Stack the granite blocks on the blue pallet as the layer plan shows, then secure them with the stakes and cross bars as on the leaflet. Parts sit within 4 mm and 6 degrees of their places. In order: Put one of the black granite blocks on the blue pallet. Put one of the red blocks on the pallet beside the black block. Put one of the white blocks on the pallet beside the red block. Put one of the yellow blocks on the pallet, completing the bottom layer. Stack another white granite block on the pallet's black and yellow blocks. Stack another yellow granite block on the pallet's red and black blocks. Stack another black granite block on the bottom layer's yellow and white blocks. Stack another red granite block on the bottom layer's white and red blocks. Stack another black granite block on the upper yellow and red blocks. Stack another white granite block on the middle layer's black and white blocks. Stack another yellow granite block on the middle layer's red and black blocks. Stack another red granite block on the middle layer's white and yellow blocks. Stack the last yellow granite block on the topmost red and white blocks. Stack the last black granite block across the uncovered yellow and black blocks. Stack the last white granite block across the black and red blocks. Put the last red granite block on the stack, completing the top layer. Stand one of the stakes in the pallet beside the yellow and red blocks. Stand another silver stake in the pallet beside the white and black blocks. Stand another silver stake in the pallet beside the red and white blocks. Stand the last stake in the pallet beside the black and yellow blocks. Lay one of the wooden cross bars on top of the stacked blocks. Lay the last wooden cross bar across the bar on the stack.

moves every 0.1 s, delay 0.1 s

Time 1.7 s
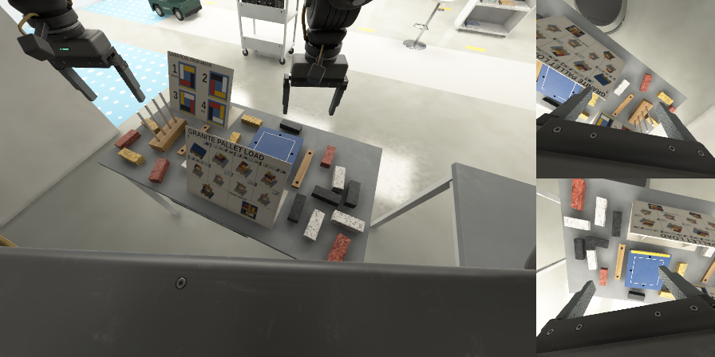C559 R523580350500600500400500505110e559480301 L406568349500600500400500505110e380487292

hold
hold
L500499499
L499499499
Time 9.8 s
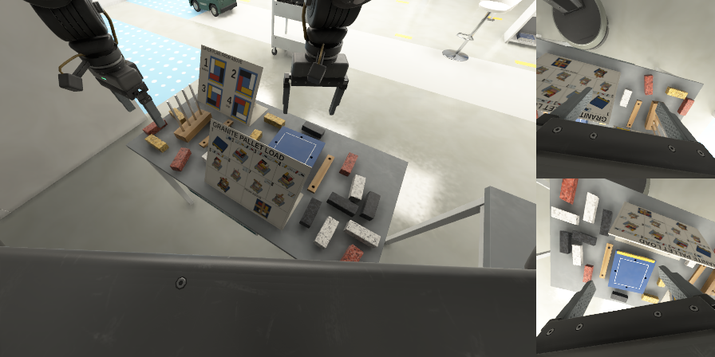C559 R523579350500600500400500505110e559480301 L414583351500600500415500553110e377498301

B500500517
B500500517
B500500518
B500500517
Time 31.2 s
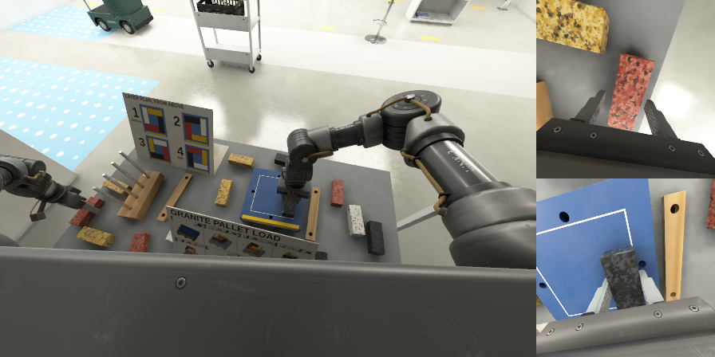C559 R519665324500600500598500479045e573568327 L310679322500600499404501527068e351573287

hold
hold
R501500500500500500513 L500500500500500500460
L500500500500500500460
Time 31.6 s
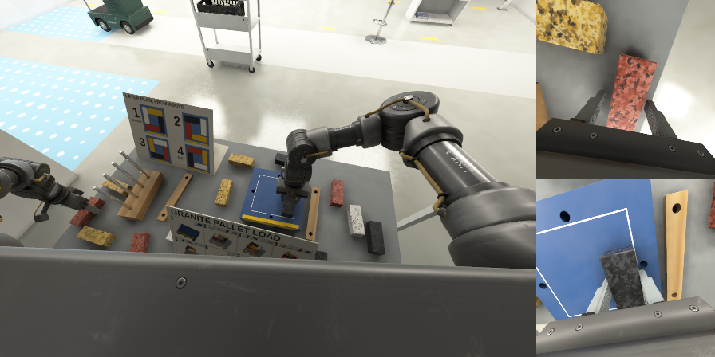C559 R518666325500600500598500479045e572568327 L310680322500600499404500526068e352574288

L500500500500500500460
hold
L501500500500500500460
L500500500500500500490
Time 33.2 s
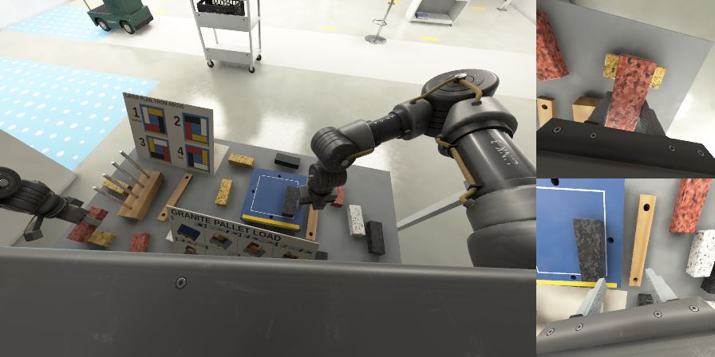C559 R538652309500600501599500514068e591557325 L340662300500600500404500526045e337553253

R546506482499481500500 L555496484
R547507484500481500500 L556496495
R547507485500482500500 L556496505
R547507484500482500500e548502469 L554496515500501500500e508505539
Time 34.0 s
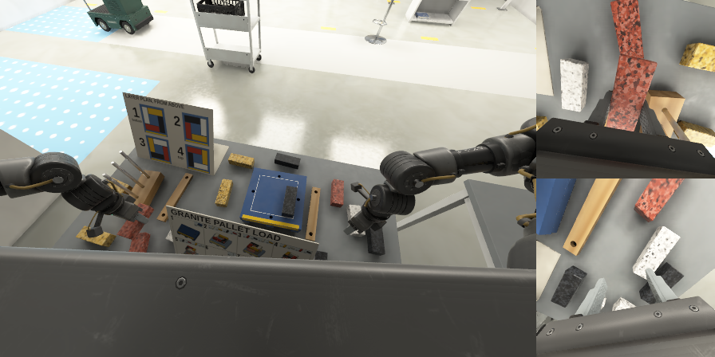C559 R576657293499600500577501564068e632561297 L384660308500600500406500535045e344556278

R539508470500481500500 L543495538500518500500
R534509465500481500500 L542495537500518499500
R529510460500480499500 L543495536500519500500e534499550
R522510457500480500500 L546495533500519500500e537498548
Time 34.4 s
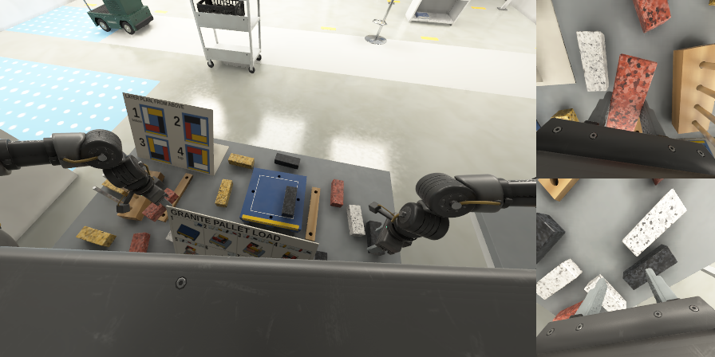C559 R591661279500600500556501583068e646563275 L402658324500600500419500559045e356557300

R516510455500481500500 L549495529500519500500e540498545
R510510456500483500500 L552495521500519500500e541500540
R505509459500484500500 L554495516501519500500e544501537
R502507470500488500500e507505470 L555495508500518500500e545501534
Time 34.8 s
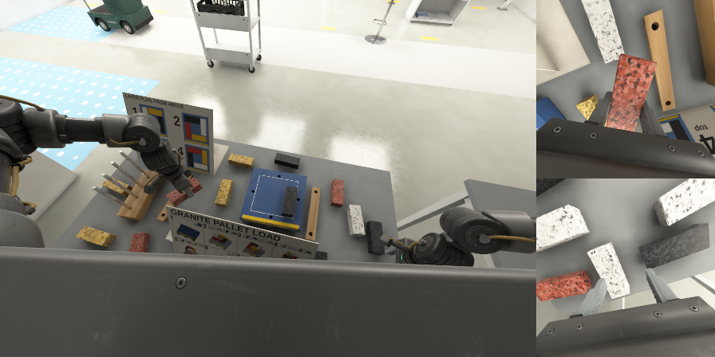C559 R595665261500600499533501594068e652565258 L424657333500600500439500579045e374557317

R500504482500493500500e505504479 L556495502500518500500e546501532
R500502492e502501491 L556495496500519500500e547501529
R500500498 L556495492500519500500e549502524
L555495490500518500500e551501521
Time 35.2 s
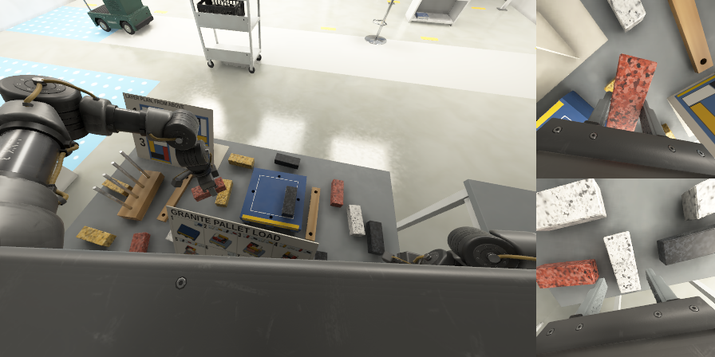C559 R595666256500600499527501596068e652566253 L448656332500600500462500593045e394558329

L555496488500519500500e553501518
L555496486500519500500e555500515
L554495484500518500500e556501511
L554495482500518500500e556500508
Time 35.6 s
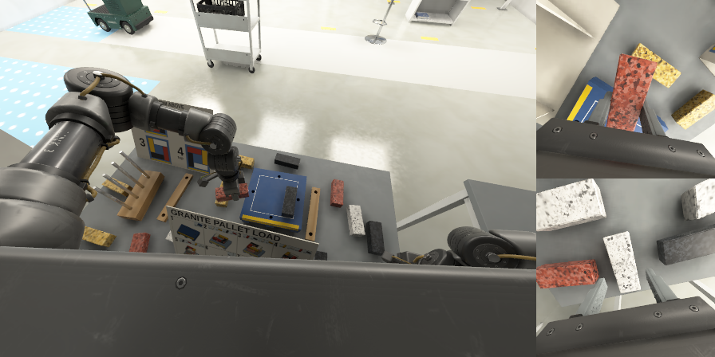C559 R595667256500600499527501596068e652566253 L471655327499600500489500599045e418559335

L553495481500519499500e556499504
L548496481500517500500e552499501
L542495483500515500500e547499498
L530497486500511500500e532499498
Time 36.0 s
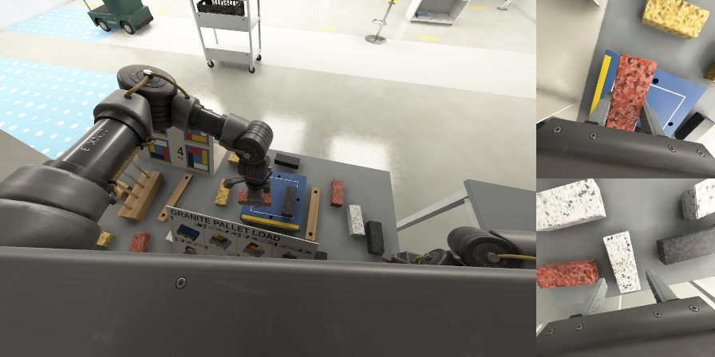C559 R595667256500600499527501596068e652566253 L491654319499600500514500599045e440559336

L518497491500507500500e520499498
L508498496e509499499
Le502498500
hold
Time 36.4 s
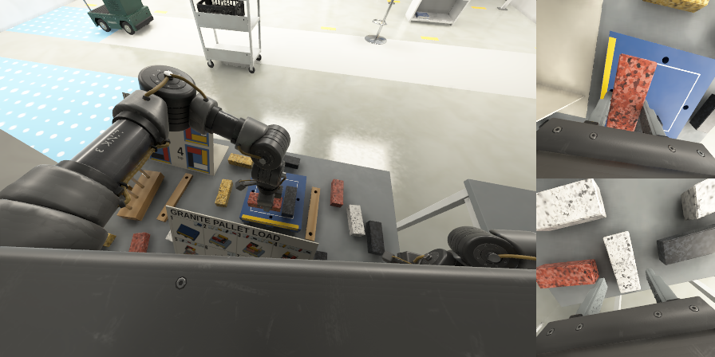C559 R595666256500600499527501596068e652566253 L497653316500600500520500598045e445559335

hold
R500507499501499500500 L499507500500501500500
R499514499 L499516500
R499518500 L499522500
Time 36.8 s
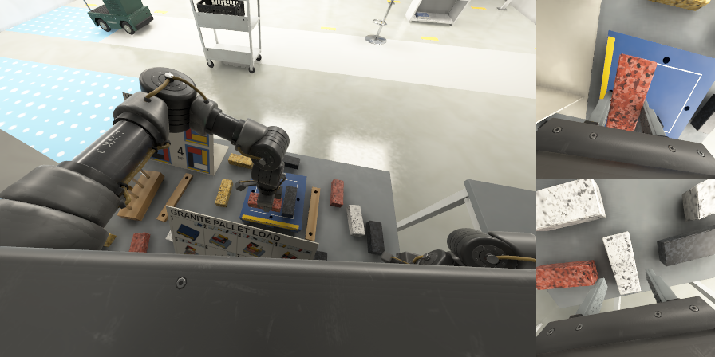C559 R595669256500600500526500597068e652568253 L496657316500600500521500598045e445562335

R499518501 L500521501
R499517500500499501500 L501516501
R499516499 L502510501
R500513499 L503505501
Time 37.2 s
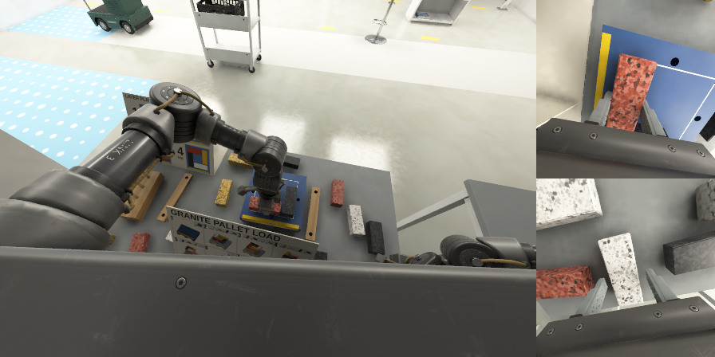C559 R595677256500600500525500597068e651572253 L497665317500600500521500598045e446568333

R500509499 L503502501
R500504500
hold
hold
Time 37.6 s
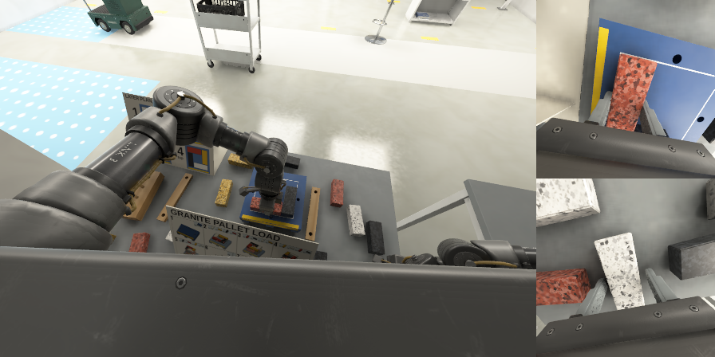C559 R595680256499600500525500597068e651573254 L497666317500600500521500598045e446568333

R500500499500500500460 L499500500500500500513
R500500499500500500460
R500500500500500500460
R499500500500500500460
R499500500500500500460 L500500500
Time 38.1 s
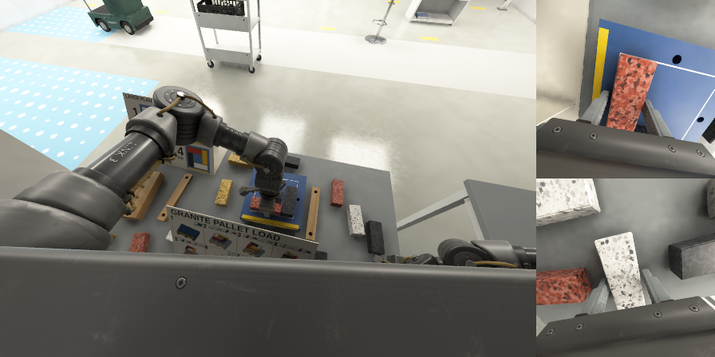C559 R595680256499600500525500597045e651573254 L497666317500600500521500598058e446569334

R499500500500500500490
R499500500500500500490
R499500500500500500490
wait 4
R499494503500501499500 L499493499501500499500
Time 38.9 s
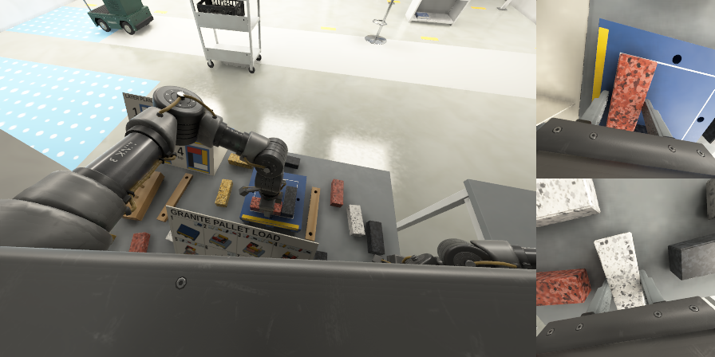C559 R595680256499600500525500597045e651573254 L497666317500600500521500598058e446569333

R498486507500502499500 L497485500
R496476516500505500500 L488475502
R494467524500507500500 L477469504500500500510e477472507
R494466529500508500500e495485529 L463471507500501500500
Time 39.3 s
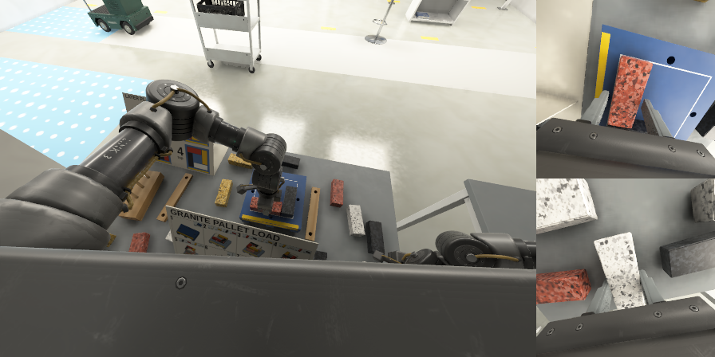C559 R593673261500600500530500595045e650570259 L494658318501600501521499598058e440561336

R493471532500509499500e492487534 L453477509499502500500
R490482539500512499500e486491541 L448482510
R486491546500514499500e481495546 L447485511500502500500
R483494551500515500500e477495546 L446486511
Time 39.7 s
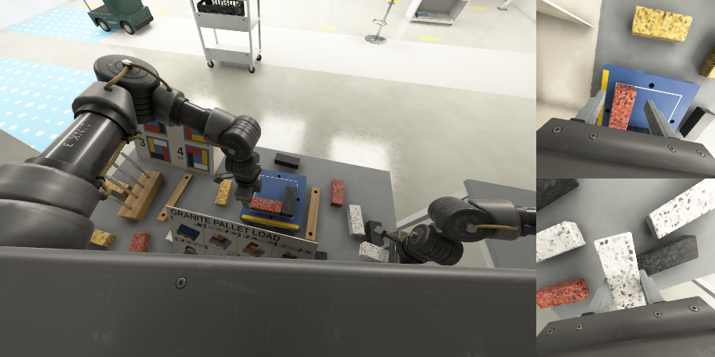C559 R591663276500600500544500590045e645566275 L475648322501600500523499597068e419552336

R481491551501515500500e476492543 L447485512500502501500
R478489549501515500500e475491541 L447486512
R475488548501515500500e474491539 L447486512499502500500
R472489546501515500500e471491538 L447486512500502500500
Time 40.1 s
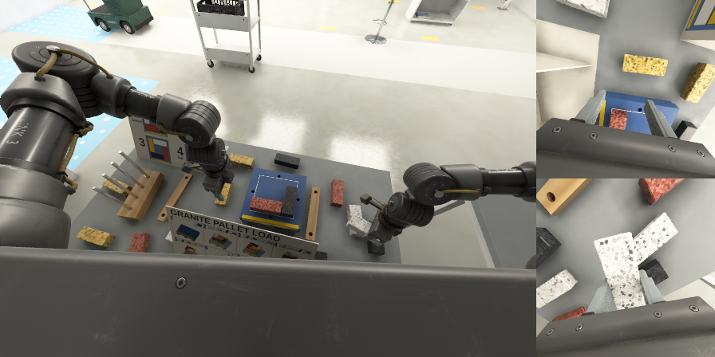C559 R582660297500600500563500577045e635563293 L453642327501600501526499597068e395546330

R468489545501515500500e469491537 L447485511500502500500
R466489542500515500500e465494535 L447485512
R463488540500516500500e464493533 L447485512500501501500
R460489536501515501500e460493531 L448486511500502501500
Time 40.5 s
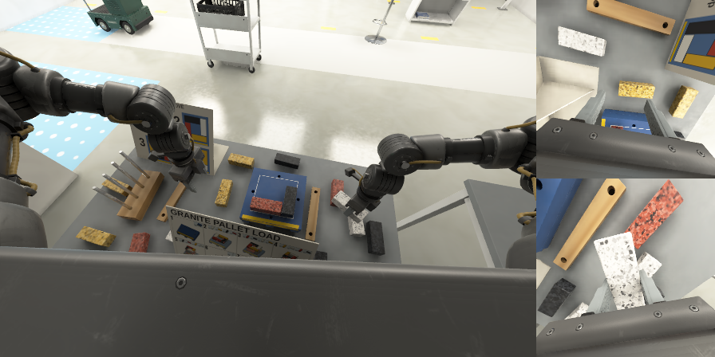C559 R569656315501600499579500561045e620560308 L430636333501600500528499596068e375540318

R458489534501515501500 L448485512500502500500
R456489529501515500500 L448485511500502500500
R452488526501515500500e453491526 L447485511
R450489522501515500500e448486525 L447485510500502500500
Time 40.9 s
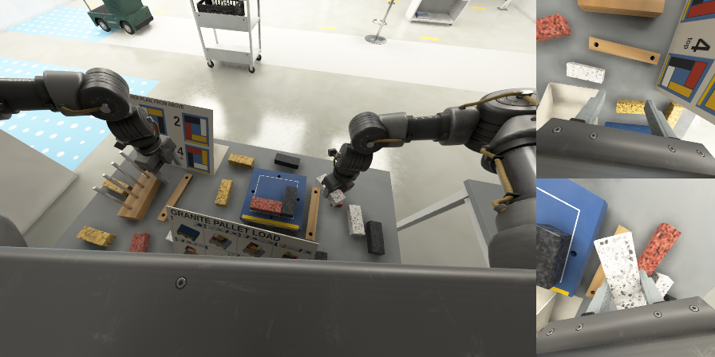C559 R551653329500600500591500542045e602558320 L408630338501600500531499595068e360538304

R449489519500516500500e448489521 L447485510
R448492515500516500500e450497516 L447486509500502501500
R447495512501515501500e449500513 L448486508
R447498508501515501500e448495510 L448486508500502501500
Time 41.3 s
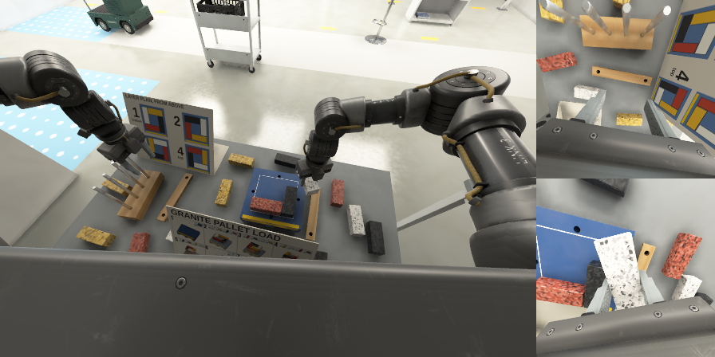C559 R530649337501600500598499519045e581555328 L386624342501600500534500594068e353536294

R446498506501515501500e444495508 L446487507
R445499504501515500500e445502504 L445491507500502500500
R446502500500515500500e448509500 L446498505
R450505498500514500500e451510497 L454506504501501501500
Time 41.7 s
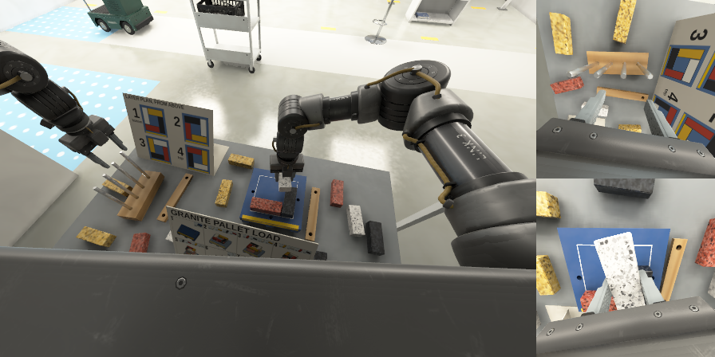C559 R506650340501600500600499497045e558556330 L363619346501600500536500593068e349536289

R457506498501512501500e459510495 L463513503501501501500
R470506497501509501500e469509496 L471528502500501501500
R483502499501506500500 L477540502500501501500
R493501499 L478548501500501501500
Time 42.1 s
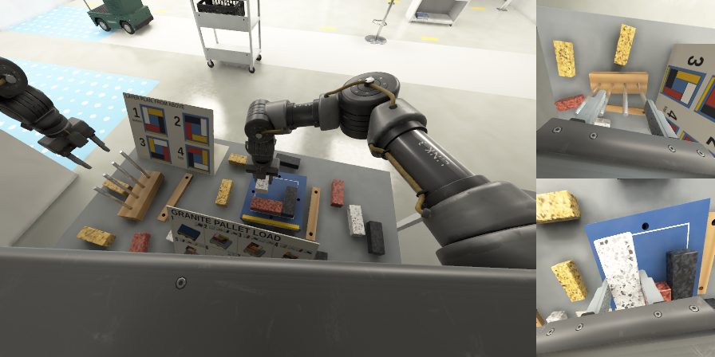C559 R490652339500600500598500481045e544559328 L348628347501600500538500593068e350541290

L478550501
L478551500501501501500
L478550500
L479547500501501500500
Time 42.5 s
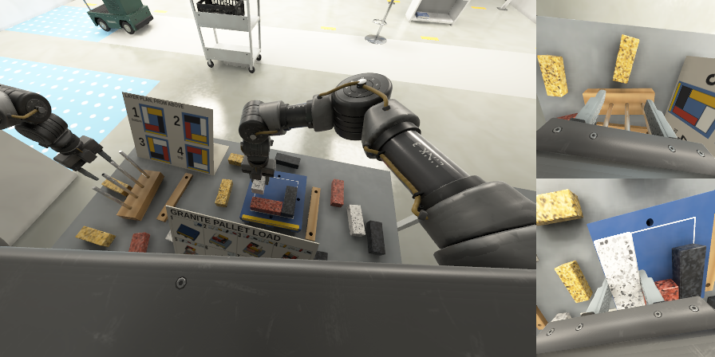C559 R489653339501600500598500480045e543559328 L338649347501600500539500592068e353552295

L482543500
L487533500
L492520500
L497509500
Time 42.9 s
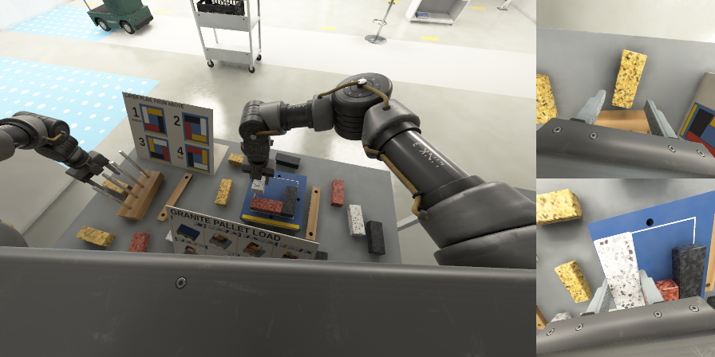C559 R489653339501600500598500480045e543559328 L331665347501600500539500592068e358563300

hold
L501500499
hold
R500500500 L500501500
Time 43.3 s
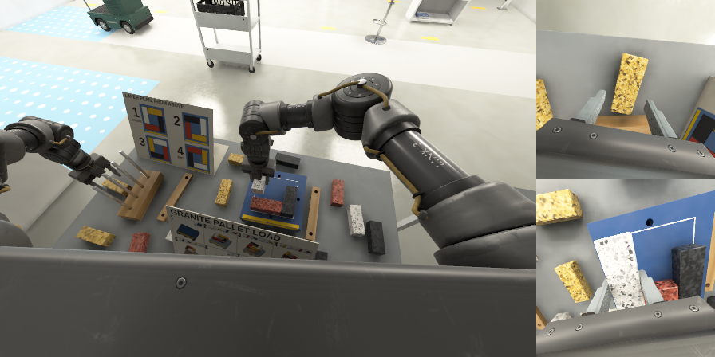C559 R489653339501600500598500480045e543559328 L330666348501600500539499592068e358563301

R500507500 L500507500500501501500
R501516500500501501500 L500513500
R501521499 L500517501
R501521500 L500518501
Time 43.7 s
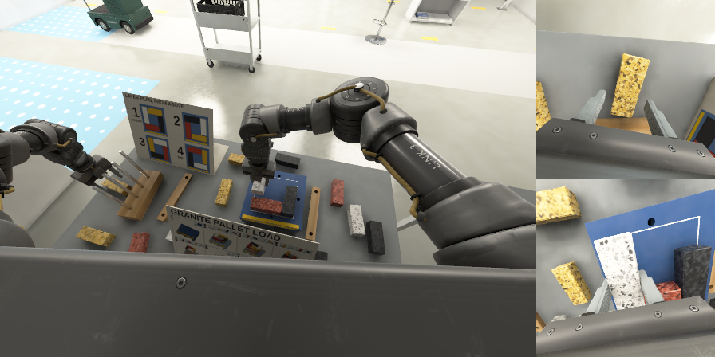C559 R489658339500600500598500479045e543564327 L330670348500600500540500592068e360567302

R501517498 L500518500
R502510497 L500517500
R502505496 L500513499
R502502497 L501508499
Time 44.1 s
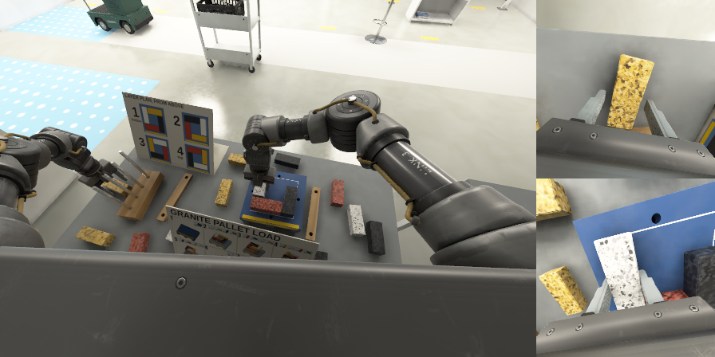C559 R490664338500600500598500479045e543568326 L330678348500600500540500591068e364574304

L500504500
hold
hold
R501500500499500500513 L500499499499501501460
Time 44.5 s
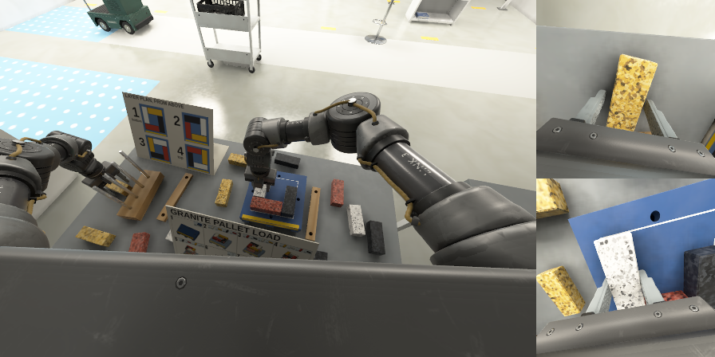C559 R490665338500600500598500479045e543568326 L330679348500600500540500592068e365576305

L500499499499500500460
L501499500500500500460
L501500501500500500460
L501500500500500500490
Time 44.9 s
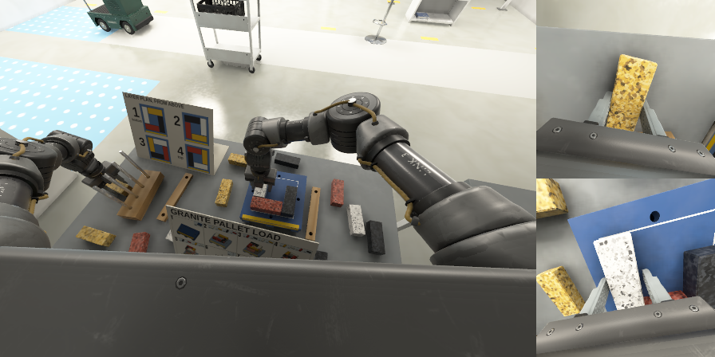C559 R490665338500600500598500479058e543568326 L330679348500600500541500591045e365576305

L500500500500500500490
R500499500 L500499500500500500490
R500494500 L501493501
R500486500 L503484502500501500500
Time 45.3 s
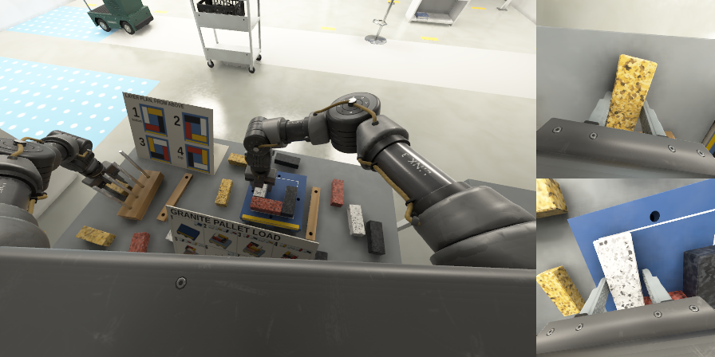C559 R490665338500600499598500479058e543568327 L330679348500600500541500591045e365575305

R502475499 L506468504500504500500
R506469497501500500503 L510453505500506500500
R517473493500499500500 L514444508501507500500
R528482490e527484506 L516442508500507500500
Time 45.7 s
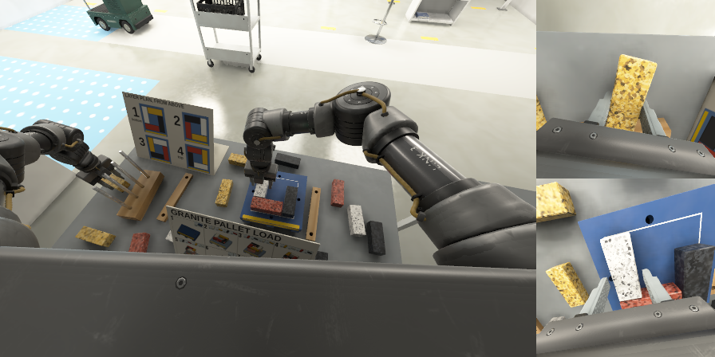C559 R492655337500600500598500479058e549561328 L333665350500600500546500589045e359560301

R540490487500499500500e538480505 L517441509500508500500
R548496484500498500500e545484503 L517442510500509500500
R553499482e550491501 L517442509500508500500e498469496
R553500481499499500500 L517444508500508500500e499474497
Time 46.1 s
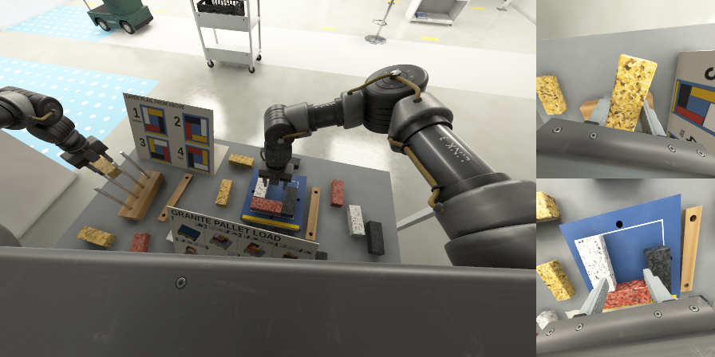C559 R509652331500600500598500481061e566556329 L340643354500600500556500583045e356546299

R553499482499498500500 L517445508500508500500e502472499
R552499482 L518448509500509500500
R552503482500498500500 L522463509500510500500
R552505482 L528477512500513500500
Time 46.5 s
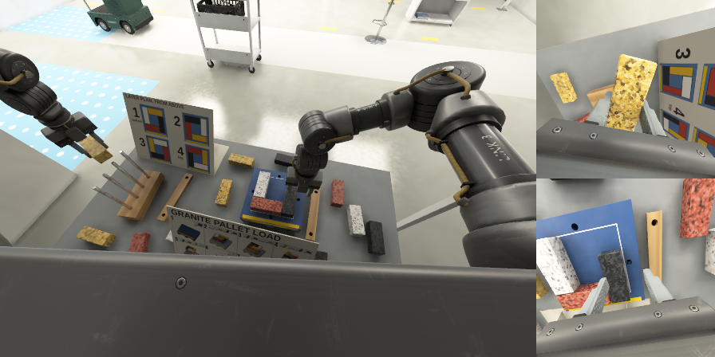C559 R531651324499600500599501483061e588554326 L347621357500600500566500575045e357535299

R551511482 L535489513499516500500
R550514483499498500500 L540495514500519500500
R551516483 L543499513500520500500
R550516482500498500500 L544501510500520500500
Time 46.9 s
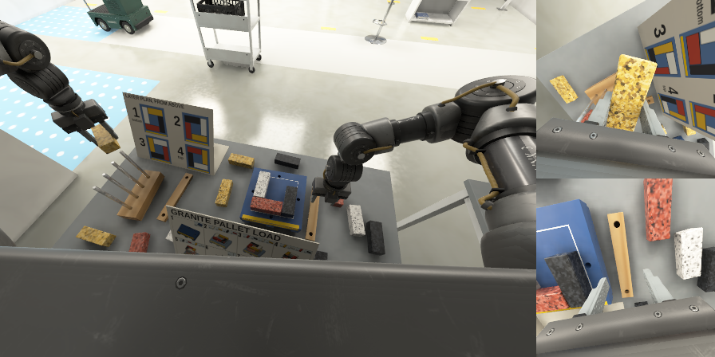C559 R552656316499600499599501486061e609558316 L362617362500600500583500556045e362533304

R550516482 L545503507500520500500
R549515483500499500500 L544506506501520500500
R547515484500499499500 L544508504501519500500
R542513485500498499500 L545509502500519499500e515499514
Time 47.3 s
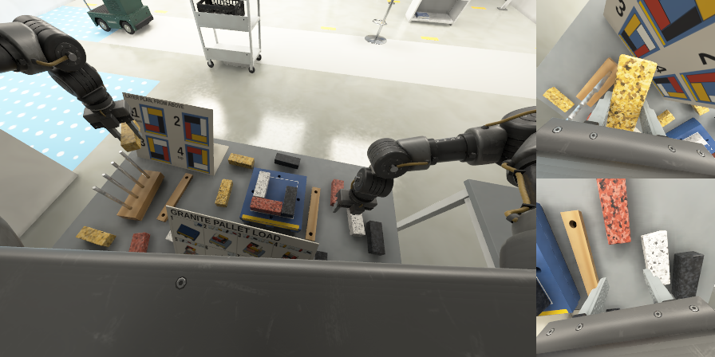C559 R573663309499600499599501488061e627562302 L380620366499600500595501530045e367533310

R531510489 L545508501500520499500e516498514
R520506493 L545508500500520500500e516500514
R509503497 L544509498500520500500e517500514
L543509496500520500500
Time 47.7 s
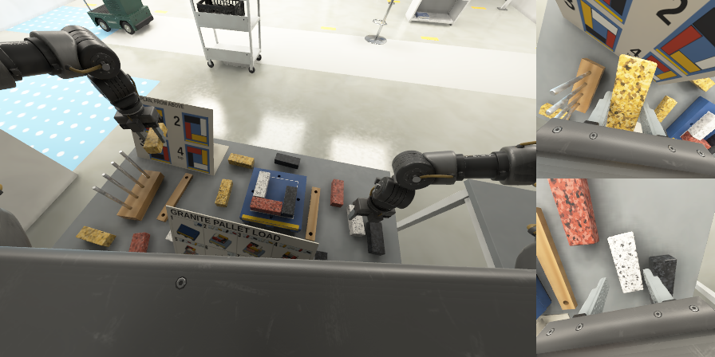C559 R584667305500600499599500489061e634563294 L399625366499600500600501501045e374533316

R500500500 L543508495500520499500
L544508494500520499500
L545509493500520500500
L544508492501519500500
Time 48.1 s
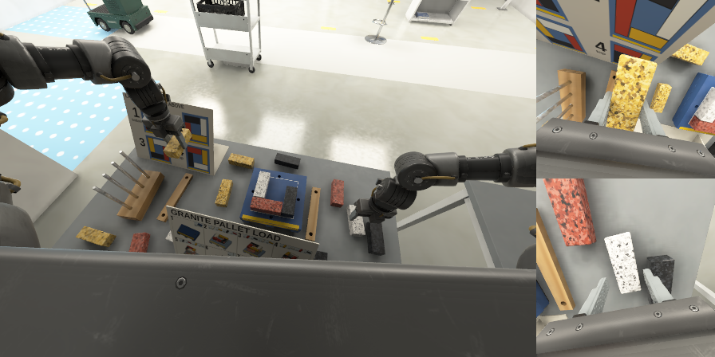C559 R585667305500600499599500489061e635563293 L418629364500600500596500472045e383534322

L544508491501520500500
L544508491500520500500
L544508491500520500500e529501514
L544509490500520499500e530501513
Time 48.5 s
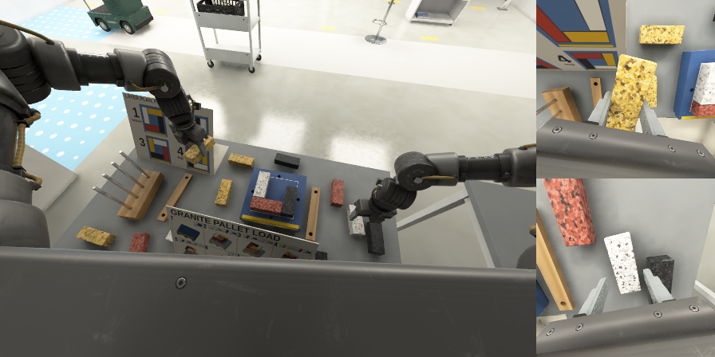C559 R584667305500600499599500489061e634563294 L436634360499600500584501445045e395536328

L543509489500519499500
L543508489500519500500
L543508490500520500500
L540508491500519500500
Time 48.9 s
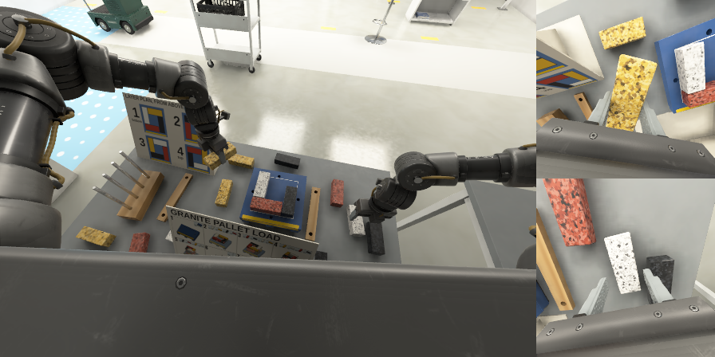C559 R584667305500600499599500489061e634563294 L455638355500600500564500423045e409538333

L526505494500512500500
hold
hold
hold
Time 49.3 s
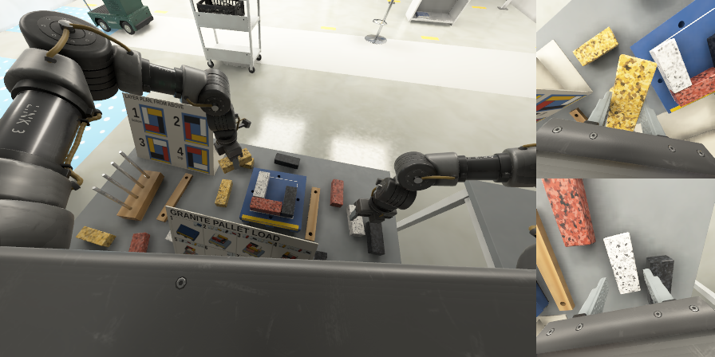C559 R584667305500600499599500489061e634563293 L463640353499600500552500415045e414539335

hold
R501499499501500501500 L518501496500507499500
L536505492500515499500
L545508490500520500500
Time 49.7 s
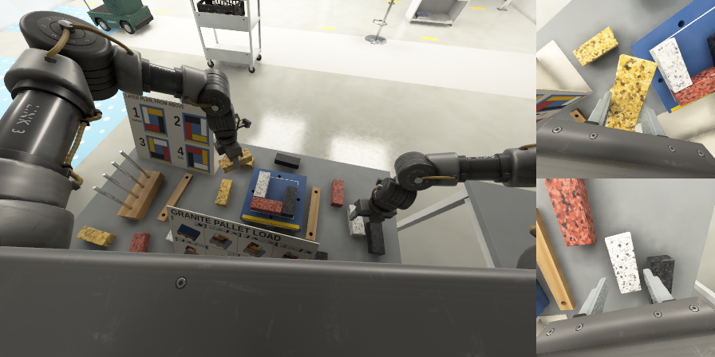C559 R585666305500600500599500489061e636563292 L469641352501600500547500411045e421541336

L545509490500520500500
R500500499 L544509492500520500500
L543508493501520499500e543503499
L544509493500520499500
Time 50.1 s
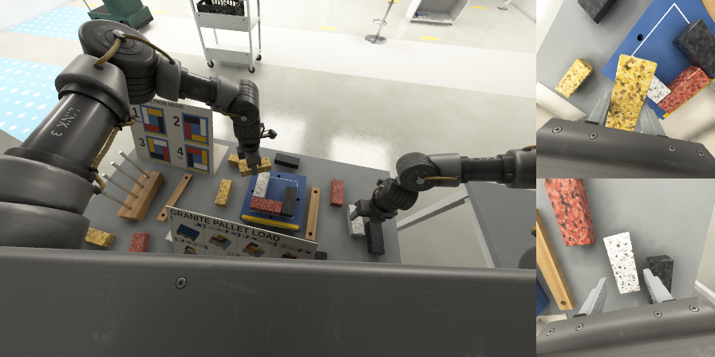C559 R584667304499600500599501489061e635563292 L487646349500600500519500402045e439544336

L544509494500520500500
L543510496500519500500
L539509497501517499500
L529507498501513499500
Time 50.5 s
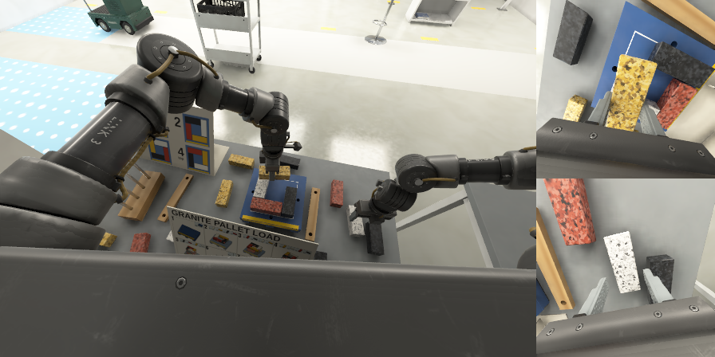C559 R584668304499600500599501489061e635564293 L505652347500600499490499400045e457548333

L517504499500508499500
L507501500500504500500
hold
hold
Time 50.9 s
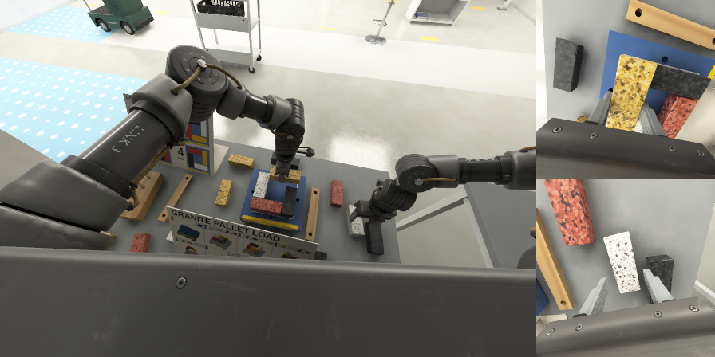C559 R585668304499600500599501489061e635564293 L512654346500600500479500402045e463550331

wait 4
L500498499
hold
hold
hold
R499506500500500499500 L500507500e499510500
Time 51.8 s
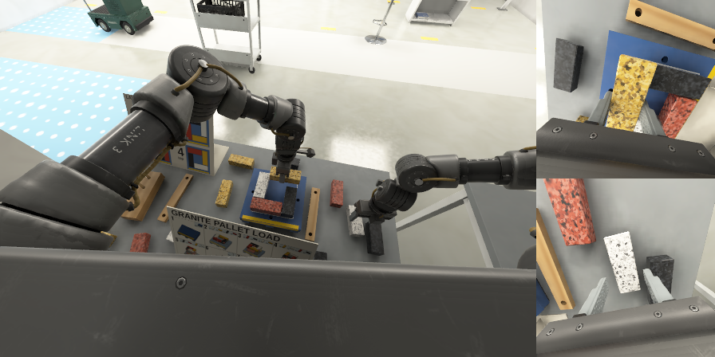C559 R585668304499600500599501489061e635564293 L512654346500600500479500402045e462550331

R499513500 L501517500500500499500e499520500
R500518500 L500523500e499524499
R500519500 L500521500
R500518500 L499516498
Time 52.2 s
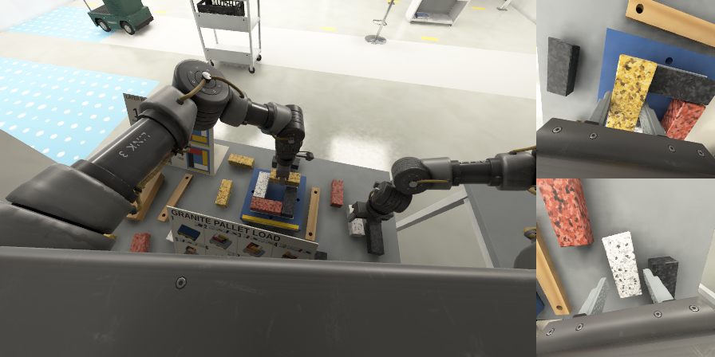C559 R585673305500600500599500489061e633568293 L512662346501600499480500402045e463559330

R500516500 L498510497
R500512499 L497504498
R499509499 L497502498
L498500499
